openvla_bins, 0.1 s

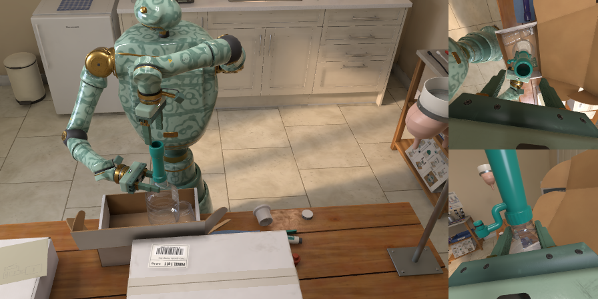R -214 113 1458, 95 20 -24, -31 59 -75, 47. L -214 -49 1330, -2 78 62, -29 59 -75, 71. Base. Camera 1285, 1 -78 -63

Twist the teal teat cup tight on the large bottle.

128 128 128 128 128 128 70 129 136 135 128 128 128 165 128 128 128
